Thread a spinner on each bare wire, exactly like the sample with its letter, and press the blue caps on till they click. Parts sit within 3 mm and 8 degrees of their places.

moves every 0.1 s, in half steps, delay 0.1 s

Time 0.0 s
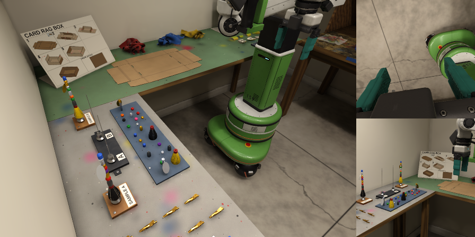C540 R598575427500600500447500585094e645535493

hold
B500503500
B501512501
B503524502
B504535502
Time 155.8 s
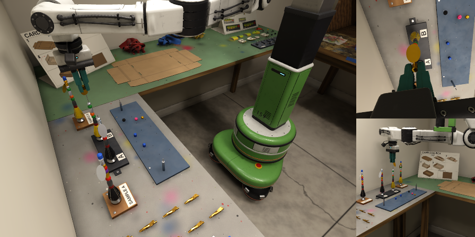C540 R424593397500600500584500554009e506535397

R500522500
R501520499
R501516499
R500518500
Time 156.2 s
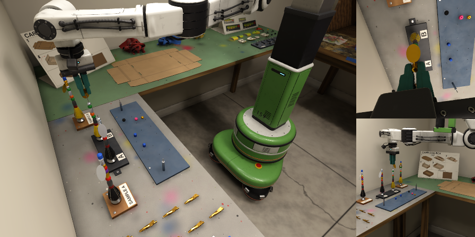C540 R424597397500600500584500554009e506537397

R500526500
R501536501
R501536501
R500526500
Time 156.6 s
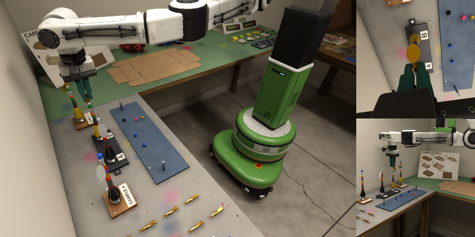C540 R424603397500600500584500554009e506540397

R500514500
hold
hold
hold
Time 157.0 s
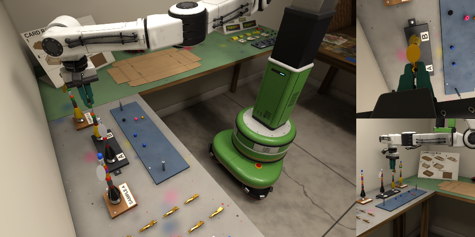C540 R424607397500600500584500554009e506542397

R500498500500500500516
hold
hold
hold
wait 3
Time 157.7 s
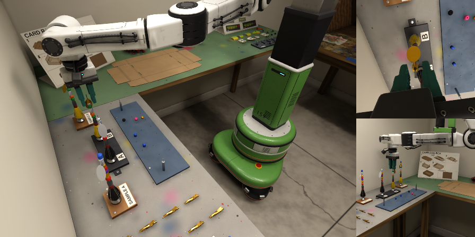C540 R424607397500600500584500554025e506542397

hold
R501492501
R501482501
R503462503
R510442507500496500500
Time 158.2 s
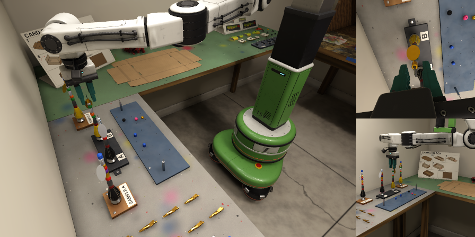C540 R424604397500600500584500554025e506541397

R529446520500488500500e526470476
R557476538500476500500e550484460
R572516551501468499500e554508458
R569548554501464499500e548524467
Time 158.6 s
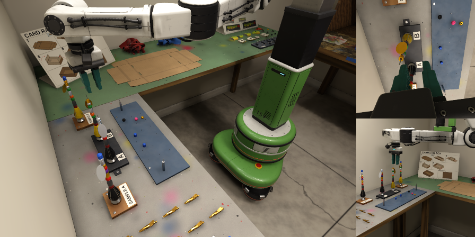C540 R432596403499600500577501564025e512536392

R557564553501464499500
R552572550500464500500
R548574549500464500500
R548574549501464499500
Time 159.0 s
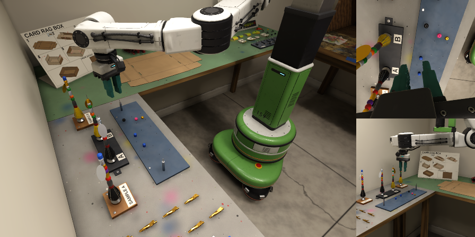C540 R444610414499600499558501581025e521543387

R546574547501464499500
R546576547500464500500e518544499
R545576546500464500500e515542502
R542576543500464500500e515548505
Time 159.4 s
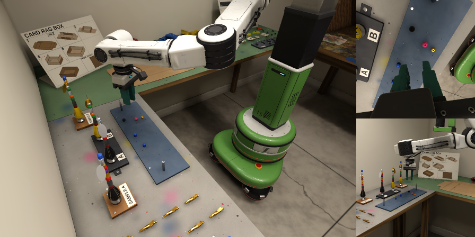C540 R453626423500600499535501594025e525553386

R537576537500466500500e514552509
R527574529500470500500e512548510
R518564519500476500500e508542512
R509548510500482500500e505530509
